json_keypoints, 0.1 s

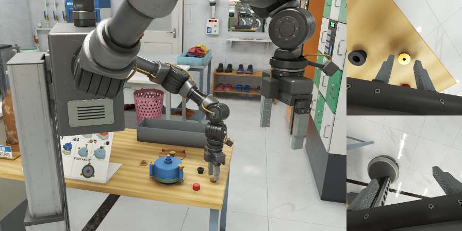R 416 -478 505, 0 0 -100, 0 -100 0, 110. L 549 168 34, 0 0 -100, 11 -99 0, 40. Base. Camera 30 -1045 765, 25 91 -33, 96 -26 1
{"right": {"points": [415.6, -478.3, 625.3, 415.6, -413.3, 505.3, 415.5, -543.3, 505.3]}, "left": {"points": [549.1, 167.8, 154.4, 551.9, 137.6, 34.5, 545.5, 197.7, 34.4]}, "base": [0.0, 0.0, 0.000]}

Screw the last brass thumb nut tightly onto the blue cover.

{"right": {"points": [415.8, -478.1, 625.3, 415.8, -413.1, 505.4, 415.7, -543.1, 505.3]}, "left": {"points": [549.6, 168.6, 138.3, 552.5, 138.3, 18.4, 546.2, 198.4, 18.3]}, "base": [-0.1, 0.0, 0.000]}
